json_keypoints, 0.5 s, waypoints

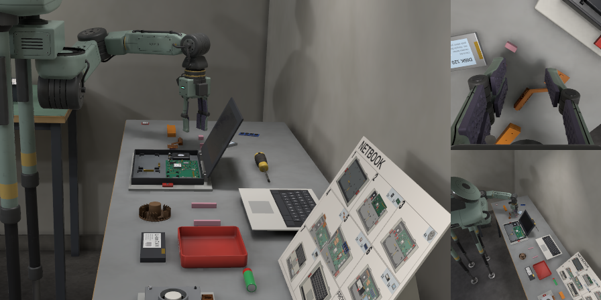R 600 168 79, 1 0 -100, -85 -53 -1, 46. Base. Camera 486 -1881 592, 10 96 -28, 99 -9 4
{"arm": {"points": [598.5, 167.6, 199.4, 627.7, 185.4, 79.8, 571.8, 150.5, 79.1]}, "base": [0.0, 0.0, 0.000]}

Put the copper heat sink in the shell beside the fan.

{"arm": {"points": [535.9, 169.9, 181.7, 568.4, 171.0, 61.6, 502.6, 169.0, 61.8]}, "base": [0.1, 0.1, 0.000]}
